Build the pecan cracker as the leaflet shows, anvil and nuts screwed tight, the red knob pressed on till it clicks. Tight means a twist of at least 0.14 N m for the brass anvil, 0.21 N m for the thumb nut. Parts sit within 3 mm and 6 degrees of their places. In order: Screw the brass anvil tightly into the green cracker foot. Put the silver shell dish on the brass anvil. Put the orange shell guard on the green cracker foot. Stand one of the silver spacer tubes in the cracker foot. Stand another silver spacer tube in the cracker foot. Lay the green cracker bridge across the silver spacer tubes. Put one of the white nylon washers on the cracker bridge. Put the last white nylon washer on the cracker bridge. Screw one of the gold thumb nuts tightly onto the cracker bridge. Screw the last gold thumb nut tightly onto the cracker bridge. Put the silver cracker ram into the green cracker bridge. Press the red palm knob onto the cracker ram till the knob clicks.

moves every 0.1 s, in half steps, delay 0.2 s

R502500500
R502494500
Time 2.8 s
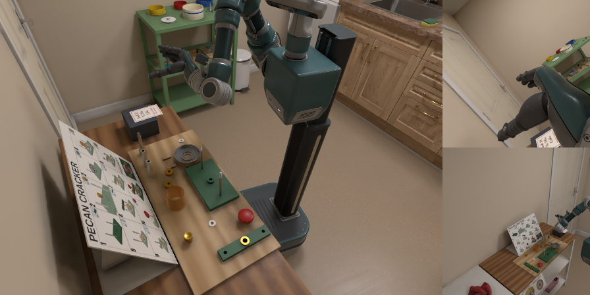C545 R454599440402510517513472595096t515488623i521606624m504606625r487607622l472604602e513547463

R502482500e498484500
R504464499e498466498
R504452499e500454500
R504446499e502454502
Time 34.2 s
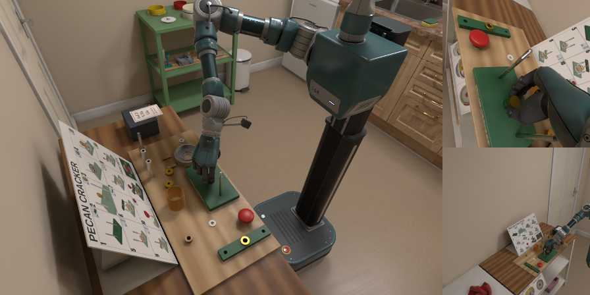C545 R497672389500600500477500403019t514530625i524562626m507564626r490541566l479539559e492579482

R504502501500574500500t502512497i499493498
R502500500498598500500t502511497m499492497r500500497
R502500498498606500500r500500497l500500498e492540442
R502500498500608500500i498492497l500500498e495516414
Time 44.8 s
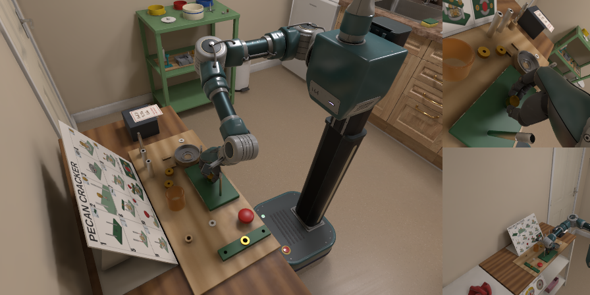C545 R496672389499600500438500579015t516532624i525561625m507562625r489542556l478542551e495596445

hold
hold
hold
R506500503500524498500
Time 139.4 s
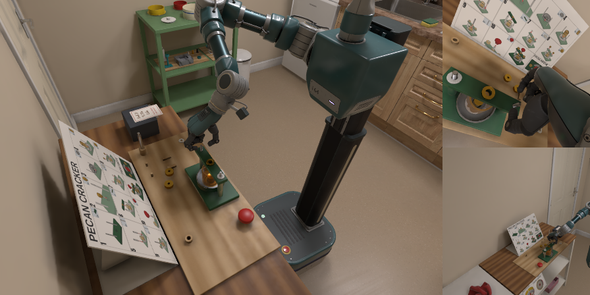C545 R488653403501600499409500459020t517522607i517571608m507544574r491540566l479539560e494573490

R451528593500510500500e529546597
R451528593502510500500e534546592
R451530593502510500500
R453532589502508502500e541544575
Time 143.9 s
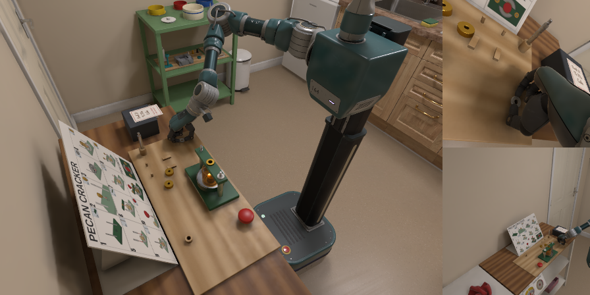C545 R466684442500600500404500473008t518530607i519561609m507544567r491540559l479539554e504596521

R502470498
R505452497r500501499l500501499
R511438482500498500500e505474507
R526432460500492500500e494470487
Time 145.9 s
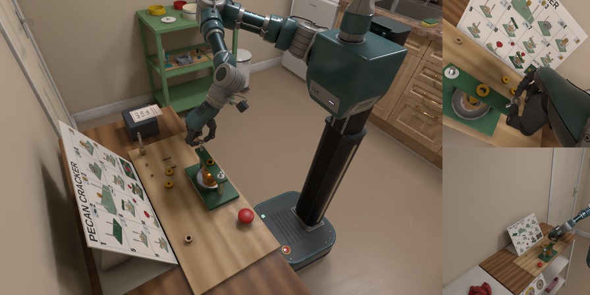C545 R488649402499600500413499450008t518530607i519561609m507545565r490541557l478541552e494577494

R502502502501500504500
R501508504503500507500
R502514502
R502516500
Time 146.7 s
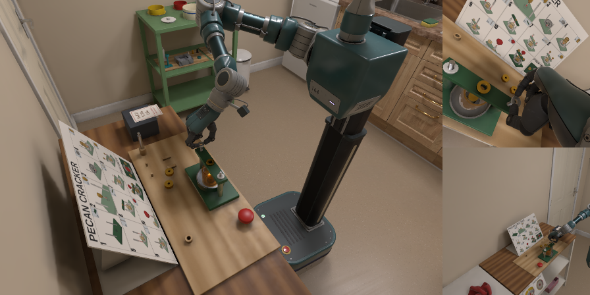C545 R488652403497600502413498450008t518530607i519561609m507545565r490541557l478541552e494578493

R502522498
R504516501t500502499i501493496r500501500
R502508500
hold
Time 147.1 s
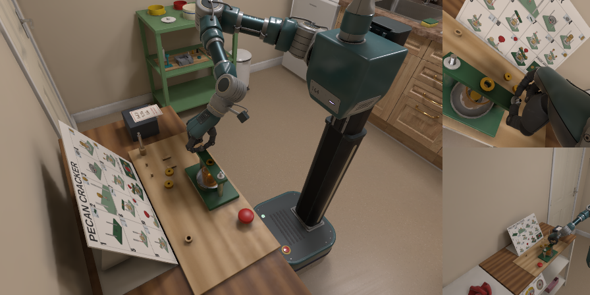C545 R488657403496600501413497450008t518530607i519561609m507545565r490541557l478541552e493581492

hold
hold
Rt500501499i500497498
Rt500500499i500499500
Rt500499500i500501500
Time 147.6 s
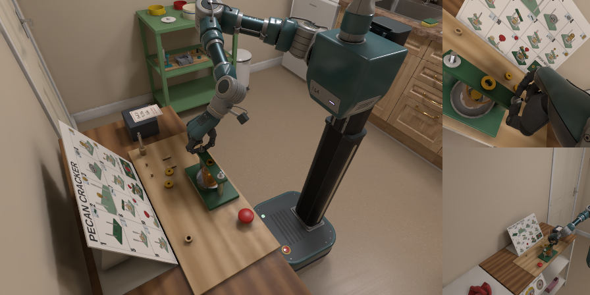C545 R488658403496600501413497450008t518530608i519561609m507545565r490542557l478541552e493582492

R504500499t500498500i500502500
Rt500497500i500503500
Rt499495500i499507500m500499502r500500502l500500502
Rt499494499i499508499m500499505r500500503l501498503
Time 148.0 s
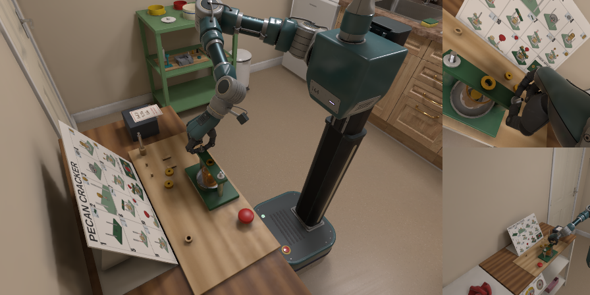C545 R488658403496600501413497450010t518529607i518562609m507545565r490542558l478541552e493582492

Rt499497499m500499507r500500504l501498503
Ri499503499m500500506r500500504l500499502
Rm500500504r500500502l500500502
R502490498r500500502l500500502
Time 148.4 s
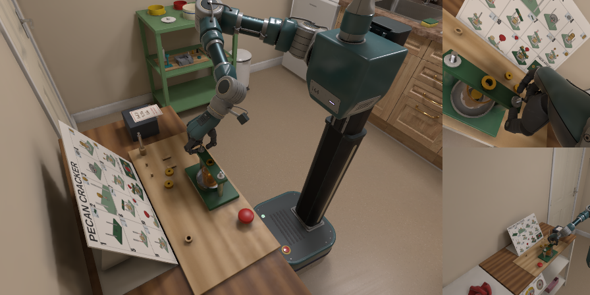C545 R488658403496600501413497450019t517523606i517570608m507543569r490542560l479540555e493582491

R502476498m499500502r500500502
R502466500l500500502
R502464500m500500501r500499501
R504474499r500499501l500500502
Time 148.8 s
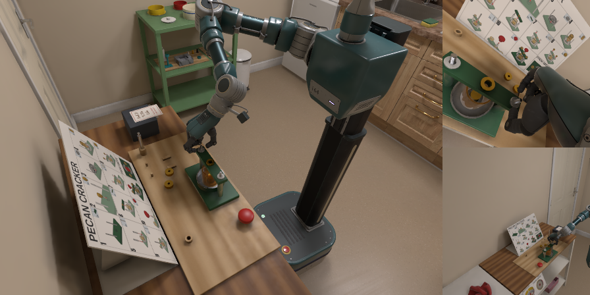C545 R488656403496600501413497450019t517523606i517571608m506543574r490542564l479539557e493581492

hold
R502498498r500499501
hold
hold
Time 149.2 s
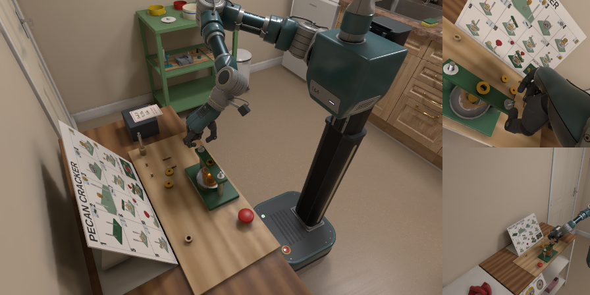C545 R488651403496600501413497450019t517523606i517571608m506543574r490541565l478539559e494578493

hold
hold
R504500501
hold
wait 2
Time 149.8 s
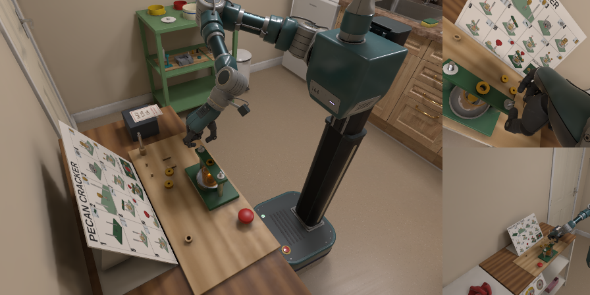C545 R488651403496600501413497450019t517523606i517571608m506543574r490540566l478539559e494578493

Rt500499501i500501502
R504498499t501495509i500508511m499501511
Rt502483517i501521517m498514535e502490498
Rt500473516i504529514m499537547
Rt499471508i505522506m501557537
Rt498481500i506509500m502544516
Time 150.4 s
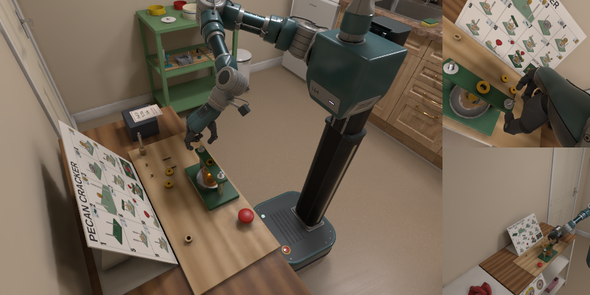C545 R488651403496600501413497450041t519512620i517587623m505548599r490540566l478539559e494578493

Rt497491498i504505499m501527502
Rm500512499
R502500498
hold
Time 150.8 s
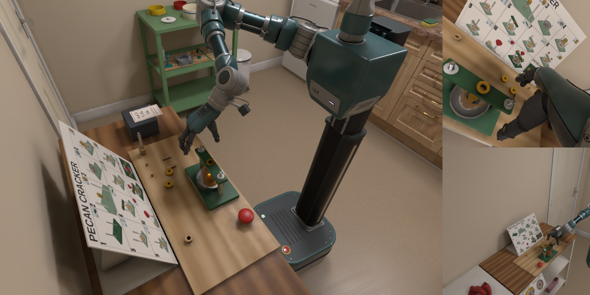C545 R488651403496600501413497450096t516488623i523604625m506602626r490540566l478539559e494577493

hold
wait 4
R499478496t500510501i500491501m500494500
R488460490t500516501i500485501m500488500
R460464474500498498500t500515501i500486501m500488500
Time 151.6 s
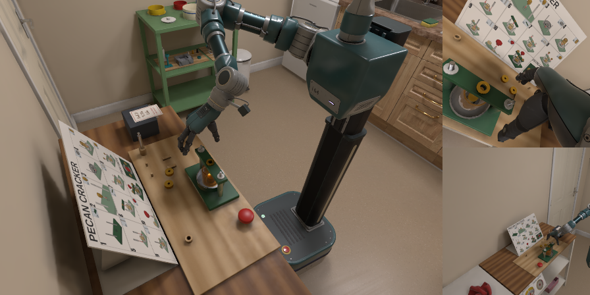C545 R488651403496600501413497450096t515487623i524606624m506606625r490540566l478539559e494577493

R434486460499496496500t500513500i500488500m500488500
R417500452499496496500t500513500i500488500m500488500
R418506450498496498500t500512500i500489500m500488500
R427522456498496498500t500505500i500495500m500488500
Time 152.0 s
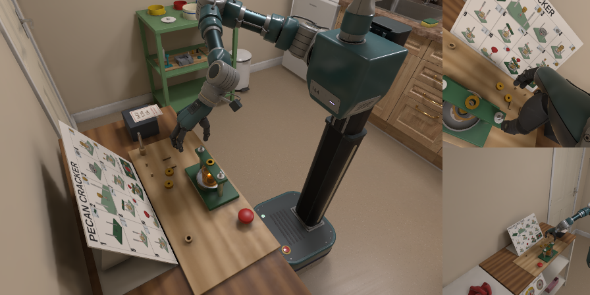C545 R478645397498600501414499449068t515506624i524587626m506591625r490540566l478539559e494576489

R440542463t500503500i500495500m500495500
R460564476498498500500t500502500i500497500m500496500
R480576486t501507499i500495499m500498499l501500499
R495582495t500501500i500499500m500498500l501500500
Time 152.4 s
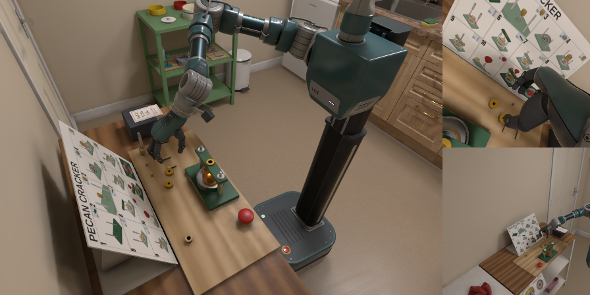C545 R464650389500600501415501447050t515515624i524579626m506579625r490540566l478539559e492579483

R500580498t500505500i500497500m500497500e495538485
R502568500t500498501i500501501m500500501
R504550499i500501500
R504528499
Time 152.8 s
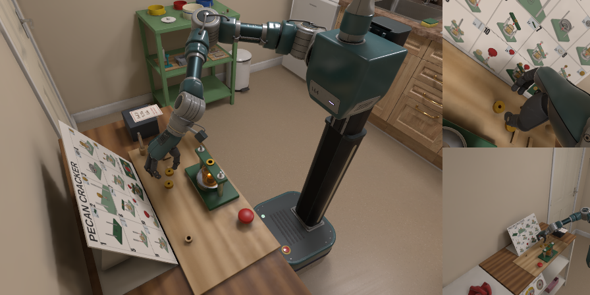C545 R461668387500600500416500446041t515519624i524575625m506576625r490540566l479539559e490589478

Rt500499500
R502500500
hold
hold
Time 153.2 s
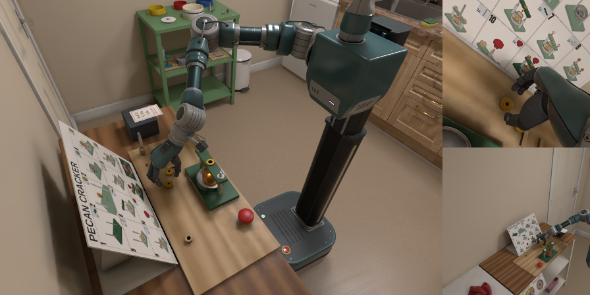C545 R461673387500600500416500446045t515517625i524576625m506577626r490540566l479539559e490592477

hold
R503514496502500500500
R503528496
R503534496
R502528498
R504516499
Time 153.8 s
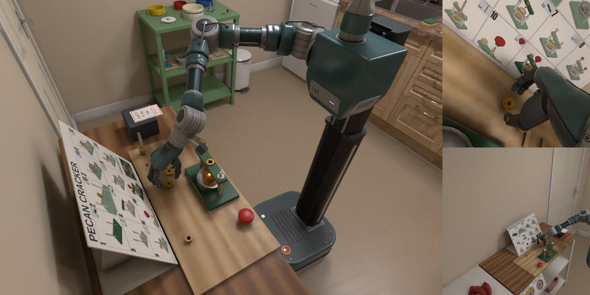C545 R461676387500600500416501446045t515517625i524576625m506577626r490540566l479539559e490593476

hold
hold
hold
Rt500505500i500495500m500494500
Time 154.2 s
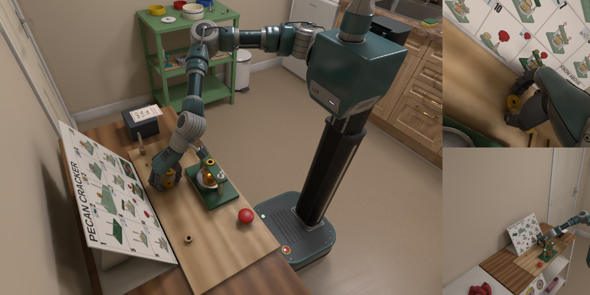C545 R461680387500600500416500446045t515517625i524576625m506577626r490540566l479539559e490596475

hold
Rt500506500i500495500
Rt500506500i500495500m500494500
Rt500506500i500495500m500494500
Rt500507500i500495500m500494500
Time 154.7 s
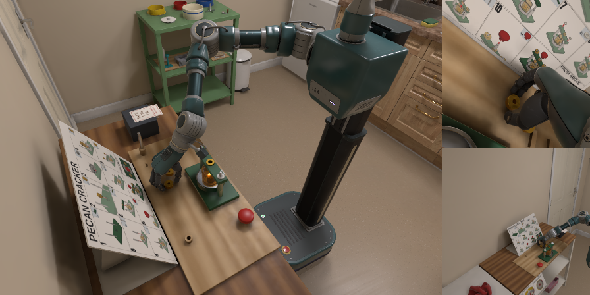C545 R462680387500600501416501446037t515519625i524571625m506571626r490540566l479539559e490596475

Rt500508499i500495500m500494499
Rt500509499i500495500m500500499
Rt500509499i500495500
Rt501503499i500495500
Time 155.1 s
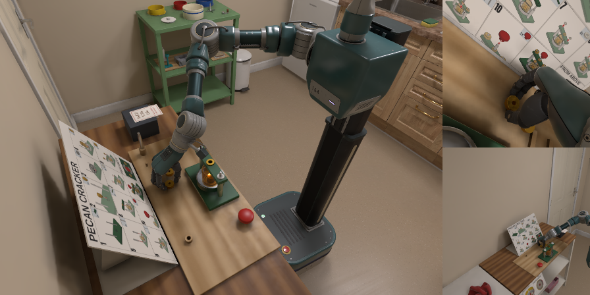C545 R461680387501600501416501446027t515523625i524565625m506564626r490540566l479539559e490596475

Rt501505499i500498499m500498500
Rt501510497i499497498m500495499r500500498l500500499
Rt501514497i499496498m500494499r500500497l500500497
hold
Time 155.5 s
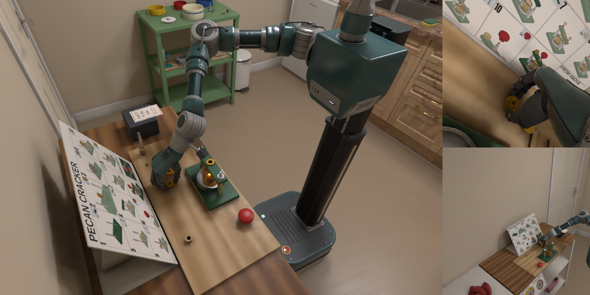C545 R461680387500600500416501446026t514523625i524562626m506565625r490540566l479539559e490596475

R502486500t501511498i499495499r500500497l501500497
R502462498r500500497
R513440494500492500500l501501498
R532432490500482500500i499494498r500500497l500500498
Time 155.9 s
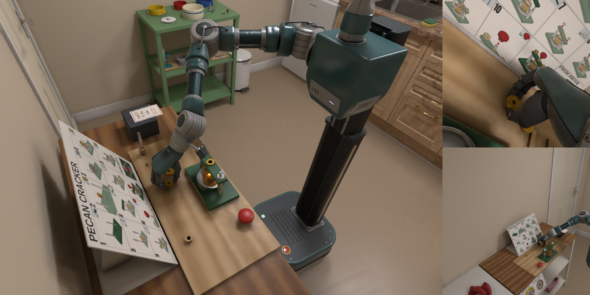C545 R461678387500600501416501447023t515526624i524563625m506564625r490540562l479539556e490595476

R549436487500472500500
R558444484500466500500m500495498r500501497l500500498
R562448481500464500500
R565450479500462500500
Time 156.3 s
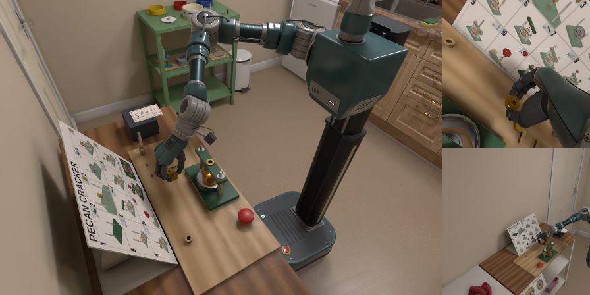C545 R468666385500600500424500435023t514526624i524563625m506564625r491540559l479540554e490588479

R564452481500462500500r499501499l500501499
R562452481500462500500
R562452481500464500500e506466499
R564452481500464500500r500501499l500501499
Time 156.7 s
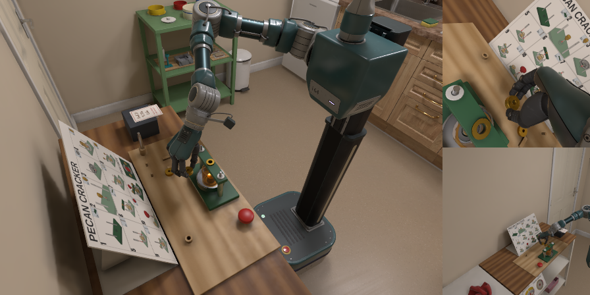C545 R481655381500600500445500417023t514526624i524563625m506564625r490541557l479541552e491582481

R564452481502462500500
R564452481502462498500
R564456481500464498500
R562468483500464500500
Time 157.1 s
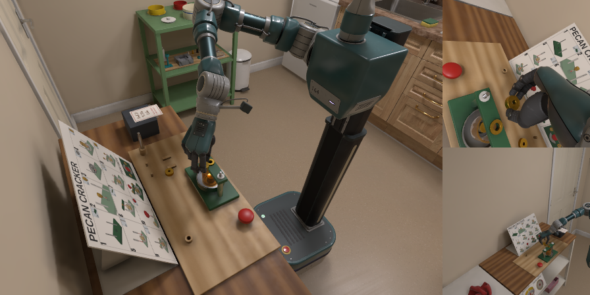C545 R493646378499600501469501405023t514526624i524563625m506564625r490542556l478542551e493575480

R547492486500472500500
R526524492
R509534497
hold
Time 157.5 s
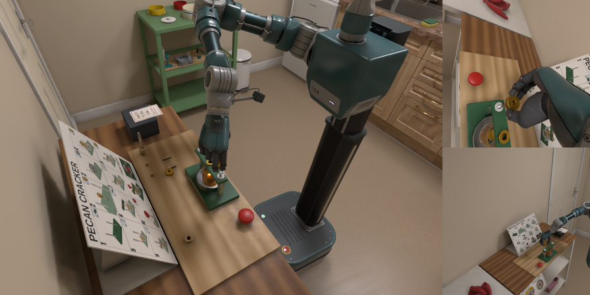C545 R504641375500600501490501400023t514526624i524563625m506564625r490542556l478542551e493573478

R502504498
hold
R504500499
R504502501
R504506501498498500500
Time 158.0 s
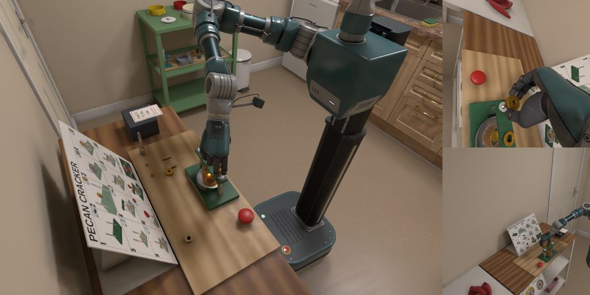C545 R504645375500600501490501400023t514526624i524563625m506564625r490542556l478542551e492575477

R504508501
R502512500
R502512500
R502512498
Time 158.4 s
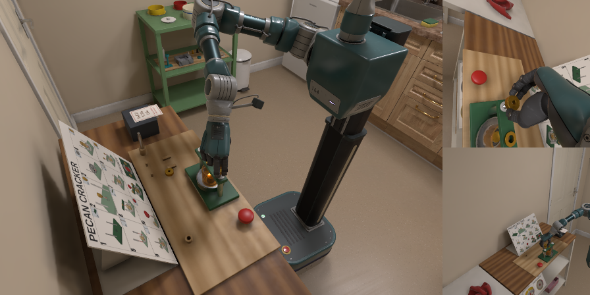C545 R504647375500600500491500400023t514526624i524563625m506564625r490542556l478542551e492576478

R504512499
R504512499
R504510499
R502510498
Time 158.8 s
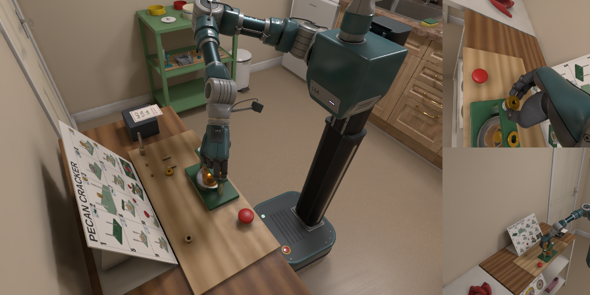C545 R504649375500600500491500400023t514526624i524563625m506564625r490542556l478542551e492577477

R502508498
R504504499
R504500499
hold
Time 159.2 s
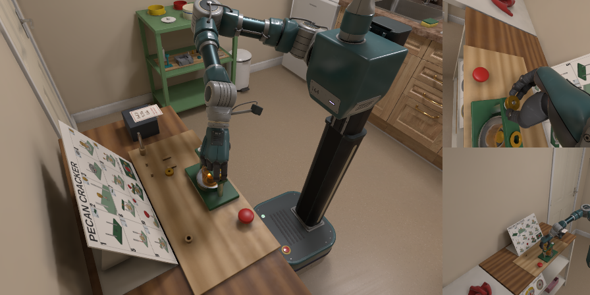C545 R504651375500600500491500400023t514525625i524563625m506564625r490542556l478542551e492579477

hold
R504500499502532500500t502512498i499495499m500495498r500501500e499504494
R504500499500562500500t502512497m500494497
R502500498500580500500
R502500498500592500500
